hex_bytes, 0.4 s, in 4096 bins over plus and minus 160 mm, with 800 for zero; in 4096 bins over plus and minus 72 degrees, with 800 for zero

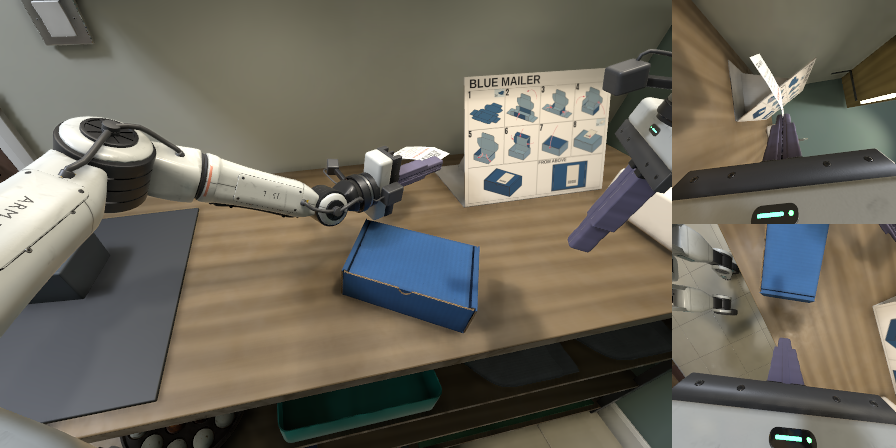R 332 285 285, -8 100 3, 36 0 93, 0. L 201 321 541, 85 0 53, 1 -100 -1, 0. Base. Head 20 42. Camera 472, 0 67 74, 100 0 0

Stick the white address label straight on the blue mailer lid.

800800800800800800FFF3F27A46407F9569809FFE800800800800800
